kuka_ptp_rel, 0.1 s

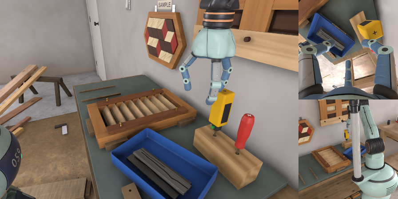R joints 18 38 74 4 62 40, 570 -180 1024, 2 2 -100, 49 -87 -1, 76, tips 0 -46 146, 39 23 147, -39 23 146. Torso joints 303. Base. Camera 268 -468 1207, 39 79 -47, 90 -44 0

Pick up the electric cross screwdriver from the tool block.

PTP_REL {A1 -0.49, A2 3.63, A3 -7.01, A4 -0.31, A5 3.60, A6 0.74}
GRIP(76.2)
